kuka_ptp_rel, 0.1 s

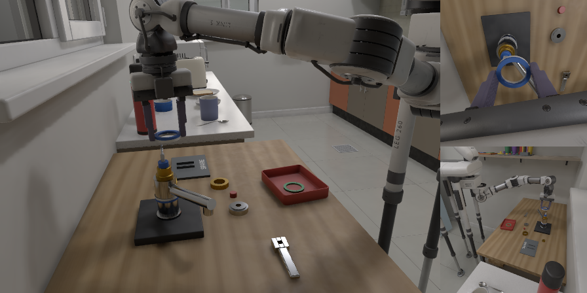R joints -18 111 89 64 71 100 -128, 832 -170 210, -1 0 -100, -99 17 1, 51. Torso joints 615. Base. Camera 1010 450 413, -40 -85 -35, -90 44 -5

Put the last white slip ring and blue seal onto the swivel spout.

PTP_REL {A1 0.58, A2 -0.07, A3 0.16, A4 -0.88, A5 0.13, A6 0.12, A7 0.33}
GRIP(41.4)
